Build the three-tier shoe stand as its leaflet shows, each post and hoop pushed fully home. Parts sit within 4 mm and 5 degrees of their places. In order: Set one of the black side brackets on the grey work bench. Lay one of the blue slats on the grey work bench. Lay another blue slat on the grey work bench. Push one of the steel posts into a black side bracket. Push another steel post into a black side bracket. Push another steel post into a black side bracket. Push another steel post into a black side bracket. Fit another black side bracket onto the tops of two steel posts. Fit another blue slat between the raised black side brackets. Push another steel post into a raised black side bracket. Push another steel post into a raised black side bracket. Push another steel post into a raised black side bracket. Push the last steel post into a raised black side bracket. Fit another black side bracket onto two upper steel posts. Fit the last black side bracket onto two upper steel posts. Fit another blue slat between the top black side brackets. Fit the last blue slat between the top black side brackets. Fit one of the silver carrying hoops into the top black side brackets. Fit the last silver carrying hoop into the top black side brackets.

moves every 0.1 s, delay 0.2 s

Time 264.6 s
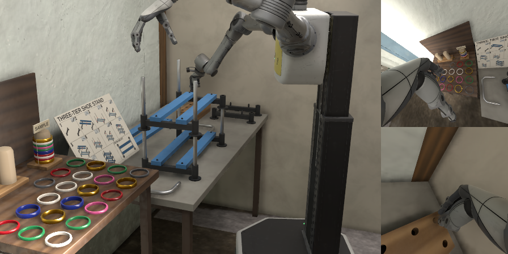C519 R507678955500600500472500596008t516536634i525557635m507563635r489543570e572570894 L475561644514599504596486525104t509510633i525388635m506387635r489387631e563529602

R501481500t501510497i499495498m499493497r500500497e500487502
R501476500t501511497m499492497r500500497e502481501
R501474499t500511497r500501497
R501476499t500510497i499496499r500501497
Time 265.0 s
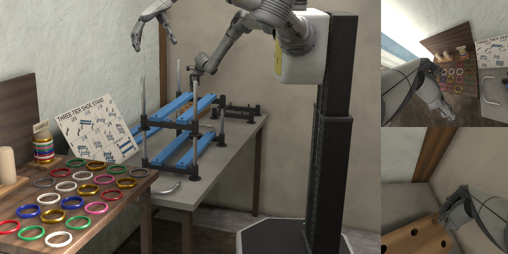C519 R507674956499600500472500596007t516537634i525556634m506563636r489543566e573564894 L475561644514599503596486525104t509510633i525388635m506387635r489387631e563530602

R501480499t500510497r500501497
R501488499t500510497i499497499
Rt500511497r500501498
Rt500511497
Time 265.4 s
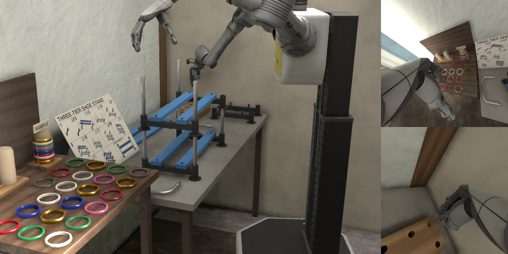C519 R507665955499600500472500596006t516537634i525556635m506563636r489545562e576559895 L475561644514599504596486525104t509510633i525388635m506387635r489387631e563530602

Rt500511497r500502499
R501496499t500510496
R501486495500497500500t499510496
R500476489500493500500t499510496
